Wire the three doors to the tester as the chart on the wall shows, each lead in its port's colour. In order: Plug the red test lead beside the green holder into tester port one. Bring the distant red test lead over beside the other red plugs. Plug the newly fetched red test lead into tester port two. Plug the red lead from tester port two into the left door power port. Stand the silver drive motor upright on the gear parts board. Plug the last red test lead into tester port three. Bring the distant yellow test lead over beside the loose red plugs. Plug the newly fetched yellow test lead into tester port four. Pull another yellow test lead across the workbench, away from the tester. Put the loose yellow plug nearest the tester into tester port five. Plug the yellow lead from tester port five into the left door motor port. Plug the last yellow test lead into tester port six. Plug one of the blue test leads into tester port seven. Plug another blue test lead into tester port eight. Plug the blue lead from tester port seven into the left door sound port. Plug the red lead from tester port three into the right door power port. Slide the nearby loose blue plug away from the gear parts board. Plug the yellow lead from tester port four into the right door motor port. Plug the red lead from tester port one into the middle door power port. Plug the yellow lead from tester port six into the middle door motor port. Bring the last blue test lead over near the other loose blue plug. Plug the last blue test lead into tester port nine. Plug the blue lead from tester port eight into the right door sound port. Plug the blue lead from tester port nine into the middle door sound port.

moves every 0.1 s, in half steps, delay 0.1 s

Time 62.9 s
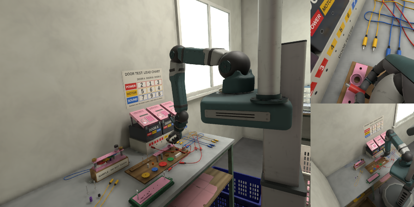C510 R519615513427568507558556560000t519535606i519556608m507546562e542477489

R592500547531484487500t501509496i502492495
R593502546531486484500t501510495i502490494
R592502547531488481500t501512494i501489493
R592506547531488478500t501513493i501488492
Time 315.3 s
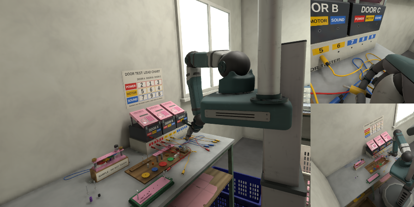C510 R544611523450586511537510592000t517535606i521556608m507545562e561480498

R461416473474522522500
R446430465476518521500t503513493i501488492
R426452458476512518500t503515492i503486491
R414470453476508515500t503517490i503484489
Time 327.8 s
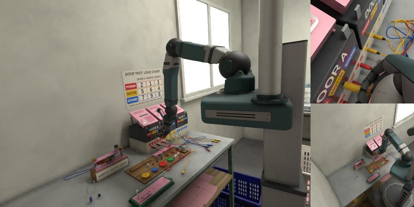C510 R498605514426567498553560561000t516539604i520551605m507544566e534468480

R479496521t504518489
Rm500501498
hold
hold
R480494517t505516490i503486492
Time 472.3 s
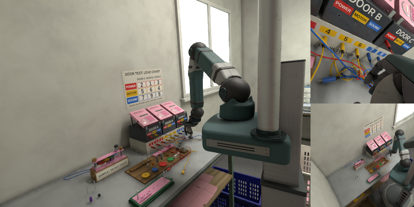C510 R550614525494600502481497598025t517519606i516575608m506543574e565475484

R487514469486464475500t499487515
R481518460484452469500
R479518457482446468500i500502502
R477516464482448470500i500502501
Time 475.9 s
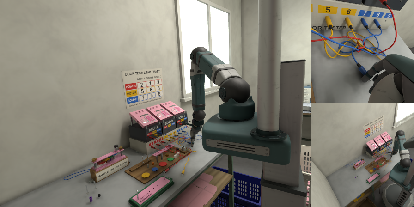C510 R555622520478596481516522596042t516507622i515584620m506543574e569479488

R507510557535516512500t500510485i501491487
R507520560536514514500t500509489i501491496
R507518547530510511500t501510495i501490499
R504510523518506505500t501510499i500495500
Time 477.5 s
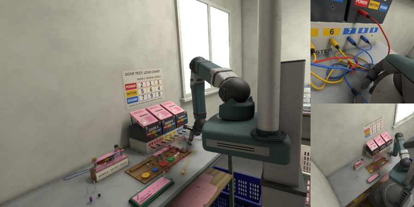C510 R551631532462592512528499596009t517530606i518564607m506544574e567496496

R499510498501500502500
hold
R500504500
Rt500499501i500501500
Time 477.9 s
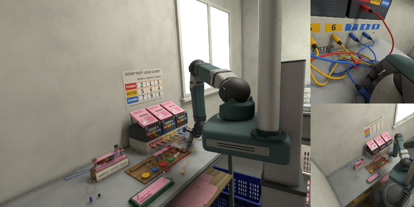C510 R551632532461591512528499596009t518530606i518564607m506544574e566497496

Rt500500501i500499500
Rt500504501i500495500
R501504502
R503504503500500500500i501495500
R504504502t499503500i500495500
R504504502500502500500i500495500
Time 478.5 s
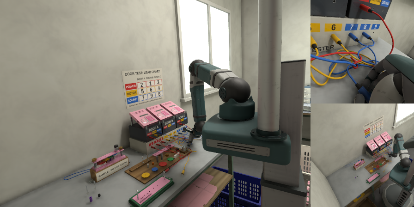C510 R551632533461591512528499596004t519533606i518559608m506544574e567497497

R504504502t499498500i499500500
Rt499500499i500499499m500500499
Rt500503498i501498498m500500497
Rt500505498i501496498
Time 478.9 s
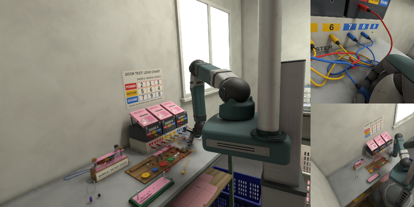C510 R552632533461591513529499596002t518533605i519557607m506544573e567498497

R500502500t500504499m500500497
Rt499504499i500495499m500500497
Rm500500497
Rt500504499m500500497
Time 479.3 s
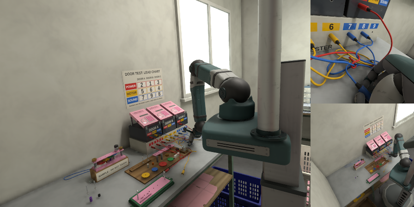C510 R552632533461591513529499596001t518535605i519556607m507544570e567498497

Rt501509496i502492496m500500497
Rt501513494i502488493m500500497
R506500498m500500497
R512496495503502500500t502513494i501487493m500500497
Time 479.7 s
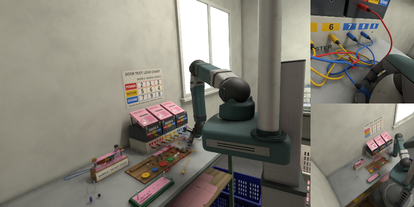C510 R552632533462591513529499596000t517537604i522555607m507544565e567498497

R519494491504504502500t502510496i499489494
R523494490504506502500t502505499i498493497m500501498
R528496489503508500500t500503500
R534498487501508502500t501504499i501495498
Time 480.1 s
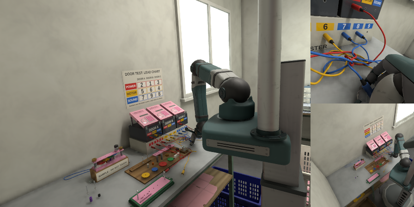C510 R556631531461591516532497595000t518540604i519551606m507545563e570497497

R538498486501510502500t501506498i501494497
R539498487501510502500i501494496
R538500486501512502500t501508497i502492496
R539500484501512502500i502492495
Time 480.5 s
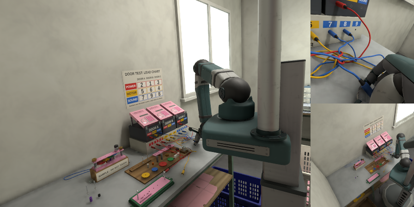C510 R563631529462590520539496592000t518540604i519551607m507545562e575498498

R538500486501512502500
R535500488500510500500t501508496i502491495
R529500491500508500500
R523500490500508500500
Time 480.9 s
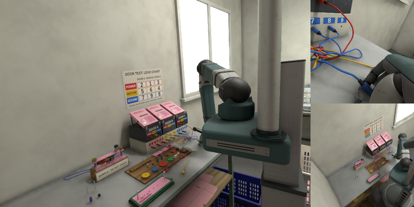C510 R571631526463590523546496589000t518540605i519550608m507545562e580498498

R516500494t501509495i502491494
hold
R502500499
hold
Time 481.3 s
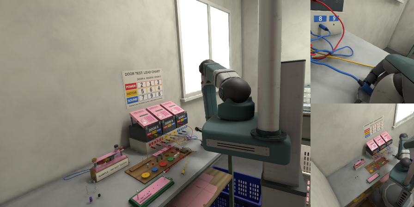C510 R573631525463590524548497588000t517540605i519550608m507545562e582499499

hold
hold
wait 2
R504500499500502500500
R510500496
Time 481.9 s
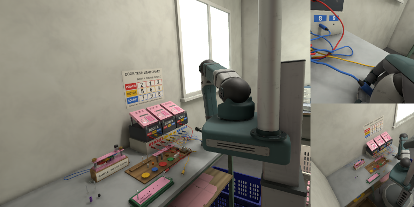C510 R574631525463590524548497588000t517540605i519550608m507545562e582499499

R513500497500504500500
R516500497500504500500
R519500494500504500500
R523500493500506500500
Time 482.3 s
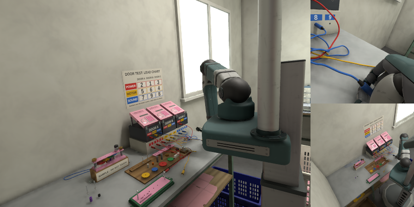C510 R577631524464590525551497586000t517540605i519550608m507545562e585499499

R526500493500506500500
R527500492499506498500
R527500492499506498500
R527500492499506498500
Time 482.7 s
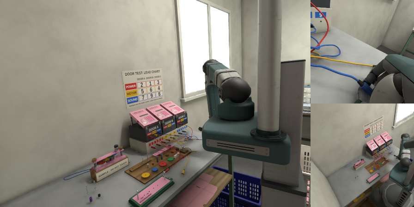C510 R582631523465590526554497584000t517540605i519550608m507545562e589499498

R526502490499506498500
R525502492500506500500
R526500493500506500500
R524500495500506500500
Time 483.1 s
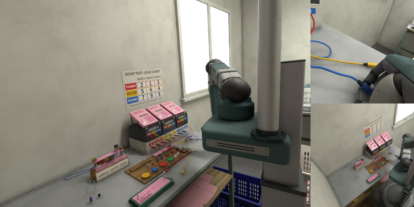C510 R588631521467591527558497581000t517540605i519550608m507545562e593499498

R522500494499506498500
R517502496
R509504498
R502506499
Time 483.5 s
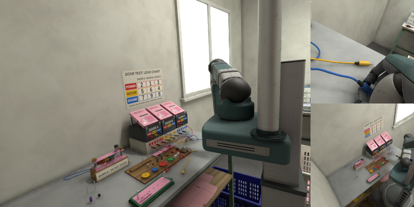C510 R591631520469591527560497580000t517540605i519550608m507545562e596499498

R498504501
hold
Rt501510495i502490493
Ri502491494
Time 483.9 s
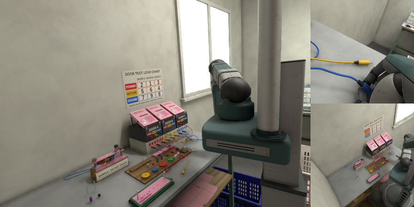C510 R591632520469591527560497580000t518540605i519550608m507545562e596500498

hold
hold
hold
hold
Rt501505497i501496496m500500502
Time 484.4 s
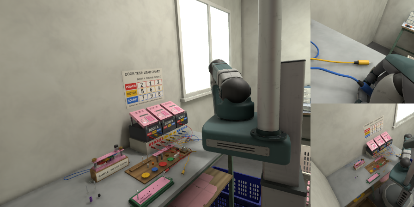C510 R591632520469591527560497580000t517541605i519550608m507545562e596500498

Rt500495501i499507499m500499503
Rt500487501i498516500m500499510
Rt500487502i498516500m500499506
Rt500488502i499512501m500500505
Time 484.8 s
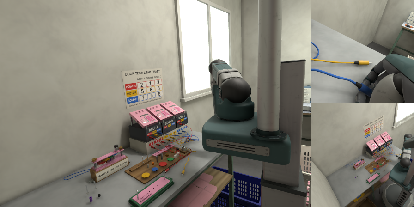C510 R591632520469591527560497580007t518532606i518564607m507544570e596500498

Rt499491502i499504500m500500505
Rt499492501i500501500
Rm500500503
hold
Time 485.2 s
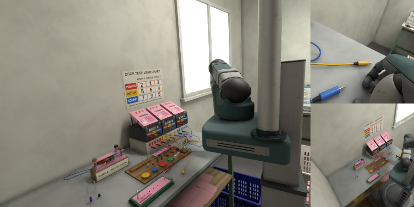C510 R591632520469591527560497580017t518524606i517568608m507544575e596499498

Rt499498500
Rt498499500
hold
Rt498500500
hold
Rt499501500
hold
Rt499502500
R500494500e500496500
R500482500t499502501e500484500
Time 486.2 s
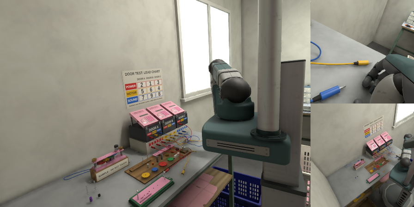C510 R591631520469591527560497580016t517525606i517568608m507544575e596499498

R500466500t500501501e500468500
R500454500e500454500
R500444500t501500500e500444497
R500448500e499450498
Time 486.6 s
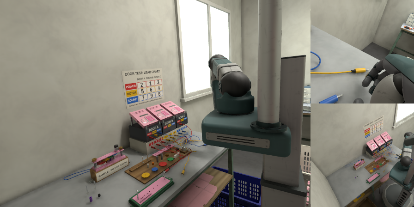C510 R591620520469591528560497580015t517526606i517568608m507544575e596490497

R500454500e500454500
R500456500e500456500
R500456500e500458500
R499454498e500456500
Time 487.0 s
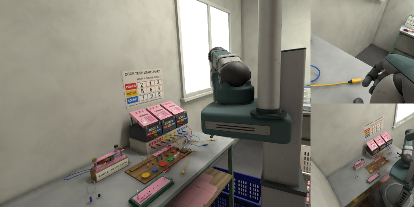C510 R591612520469591527560497580015t517526606i517568608m507544575e596480497

R500456500e500456500
R500458500e500458500
R500464500e500464503
R500474500e500476506
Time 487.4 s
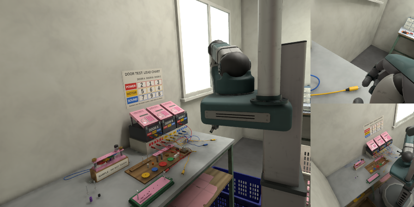C510 R591603520469591527560497580015t517526606i517568608m507544575e596471497

R500488500
hold
hold
hold
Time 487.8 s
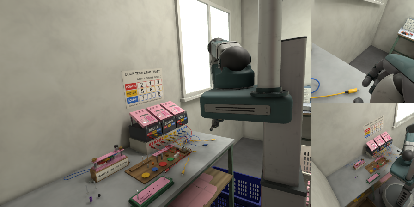C510 R591602520469591527560497580015t517526606i517568608m507544575e596470498

hold
R489502491500498500500t500502500i500499500
R476508476499492498500t500504499i500496499m500500499
R457514450497486497500t500503500i500497500
R440520431496480495500t501504499i501496499m500500498
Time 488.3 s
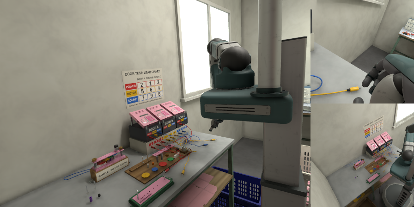C510 R587604515468592525556497583011t517529606i518565607m507544574e593472499

R426520416498472494500t500500501i500500501m499500500
R420516411498468494500t500502499i500496499m500500499
R416512409496464493500t500498501i500501501m500500501
R414508408495460494500i500501500
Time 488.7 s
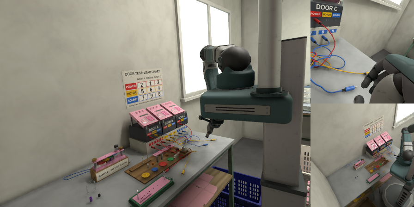C510 R571607496468594516536497593008t518531606i518563607m506544573e578482502

R413506406498456494500
R414506408498452494500
R414508408498448494500
R414514408498444494500
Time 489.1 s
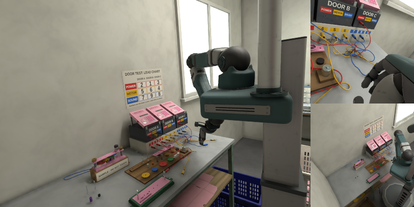C510 R554609477470595503503497600011t518529607i518565608m506544574e554490498

R416528409499442493500
R419544414500440494500
R427558423499446496500
R438564435500454497500
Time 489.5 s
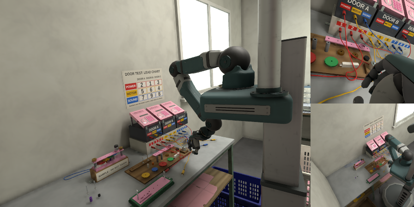C510 R539617459476597492462498593011t518529607i518565608m506544574e528501482

R455552452500466497500
R472534468499478498500
R486516483
hold
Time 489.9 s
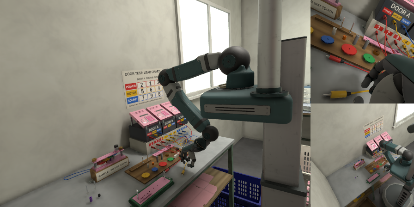C510 R532625452479597488447499585011t518529607i518565608m506544574e518507472

hold
hold
R488508492500492500500
R478516484500486500500
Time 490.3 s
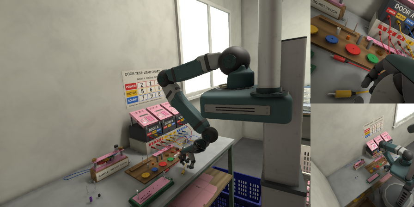C510 R531626451479597488445499584011t518529607i518565608m506544574e517507471

R478526484500488500500
R485530489500492500500
R492526494
R497516497
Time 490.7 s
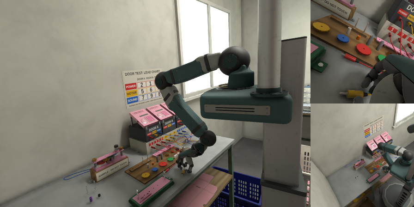C510 R528631448480597486440499580011t518529607i518565608m506544574e514511466

R500508500
hold
hold
hold
R496502501t499505500i500495500
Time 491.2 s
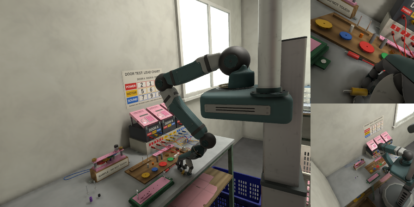C510 R528632448481597486440499580010t518529606i518565608m506544574e514512466

R493502501500498500500
R491502502i501495500
R491502502i500495500
R493502504t500499501i500495500
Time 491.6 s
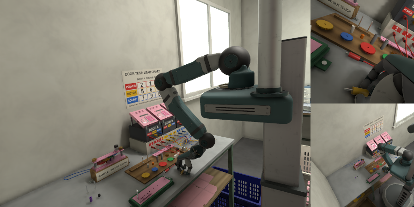C510 R526632448481597486439499579003t517533606i518559608m506544574e514511465

R494502502501498502500t500498500i500499499
R496502501t501501499i500499498m500500498
Rt501504498i500498498m500500497
Rm500500497
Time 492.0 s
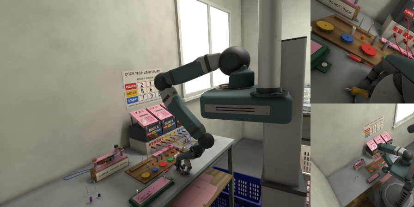C510 R526632449480597486438499579002t518534605i519558607m507544572e514511465

Rt501505499i501495499m500500497
Rt500503499m500500497
Rt500501500i500498500m500500497
Rm500500497
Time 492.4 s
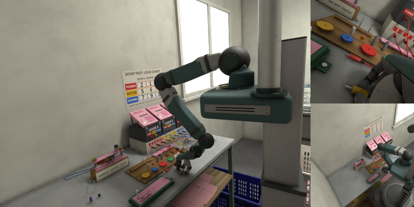C510 R526632449480597486438499579001t518534605i519557607m507544568e514511465

Rm500500497
Rt500502499i501497499
R500502500498504501500m500501498
R500502500495508504500t500503499i501496498m500501498
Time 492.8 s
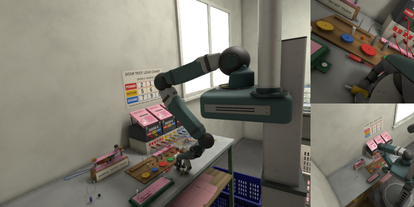C510 R526632449479597486440499580002t518534606i519557608m507545565e514511465

R500500500492514509500m500501498
R500500500491520514500t500504498i500495498m500500498
R500502500489524520500t500503498i500496498
R500502500488526523500t500501499i500498499
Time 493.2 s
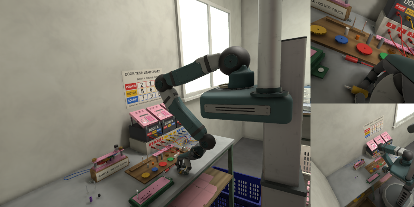C510 R525632448466593483452499588001t518535605i519557607m507545563e515514465

R502502499490524522500m500500501
R502502499490520519500t500502499m500500502
R500502500493514517500i501497499m500500501
R500502500496510511500t500503499i501496499
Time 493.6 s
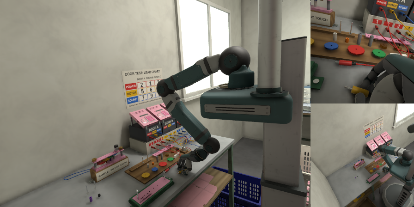C510 R525632448453587483464499593002t518535605i519558607m507545564e516520465

R500500500497506505500i501496498m500500499
Rt500504498i500495498
Rm500500499
Rt500502499i500497499
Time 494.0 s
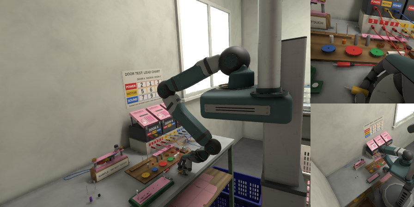C510 R525632448451585483466499594001t518535606i519557607m507545563e516521465

Rt500501500i500499500
Rt500501499m500500502
Rt500504498i501495498
Rt501508496i502492496
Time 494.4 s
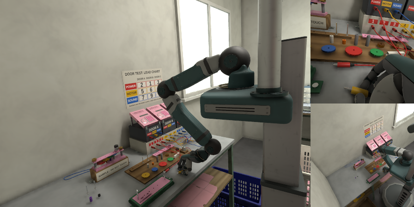C510 R525632448451585483466499594002t518534606i518557608m507545565e516521465

R500492500m500500499
R500480500t501510496i502491496
R501466502i501491496m500500498
R504458505500502500500t500510495
